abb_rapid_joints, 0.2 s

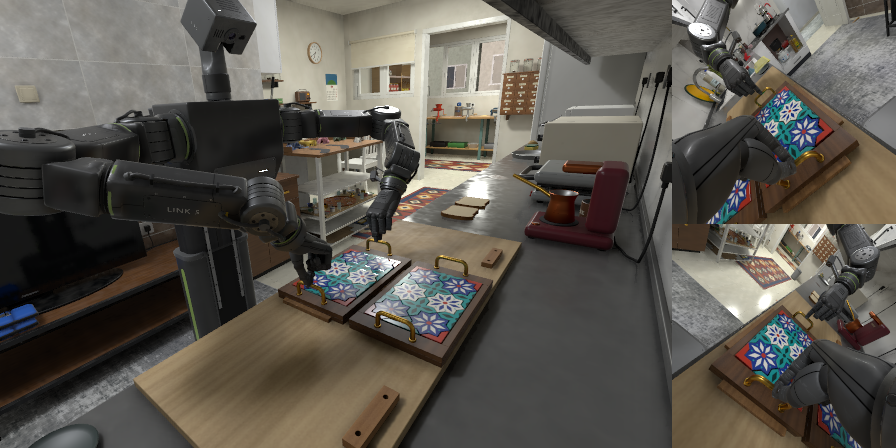R joints 91 54 -107 110 112 -46 -48, 440 -127 975, 1 0 -100, 0 100 0, 0, tips 12 34 105, 14 42 105, 5 36 58, -8 34 52, -18 33 47. L joints 88 54 -103 110 110 -47 -46, 440 122 976, 1 0 -100, 0 100 0, 0, tips 12 -34 105, 15 -42 105, 6 -37 59, -8 -34 53, -18 -33 48. Torso joints 769. Base. Camera 844 -537 1294, -59 73 -34, 79 61 -5
T_ROB_R: MoveAbsJ [91.0,54.2,-106.6,110.1,112.4,-45.9,-47.7], vmax, fine, tool0;
T_ROB_R: g_MoveTo 0.0;
T_ROB_R: Set_thumb [12.0,33.9,104.6];
T_ROB_R: Set_index [14.1,41.8,105.0];
T_ROB_R: Set_middle [5.2,36.4,58.4];
T_ROB_R: Set_ring [-8.3,33.6,51.9];
T_ROB_R: Set_little [-17.8,32.7,46.9];
T_ROB_L: MoveAbsJ [88.4,53.8,-103.2,110.3,109.9,-47.2,-45.7], vmax, fine, tool0;
T_ROB_L: g_MoveTo 0.0;
T_ROB_L: Set_thumb [12.5,-33.6,104.5];
T_ROB_L: Set_index [15.1,-41.8,105.2];
T_ROB_L: Set_middle [5.6,-36.9,59.4];
T_ROB_L: Set_ring [-8.1,-33.7,53.0];
T_ROB_L: Set_little [-17.6,-33.0,48.1];
Set_torso [769.0];
Set_base [0.0,0.0,0.0];

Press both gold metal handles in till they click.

T_ROB_R: MoveAbsJ [89.4,53.3,-106.9,108.4,112.5,-45.4,-49.0], vmax, fine, tool0;
T_ROB_R: Set_thumb [13.1,41.9,101.5];
T_ROB_R: Set_index [15.1,32.8,102.1];
T_ROB_R: Set_middle [5.2,36.4,57.1];
T_ROB_R: Set_ring [-8.3,34.5,50.4];
T_ROB_R: Set_little [-17.8,33.8,45.9];
T_ROB_L: MoveAbsJ [86.7,53.1,-103.5,108.8,109.7,-46.5,-47.0], vmax, fine, tool0;
T_ROB_L: Set_thumb [13.7,-41.5,102.0];
T_ROB_L: Set_index [15.4,-34.6,102.5];
T_ROB_L: Set_middle [5.6,-36.9,57.4];
T_ROB_L: Set_ring [-8.1,-34.8,51.4];
T_ROB_L: Set_little [-17.7,-32.9,47.4];
Set_torso [767.5];
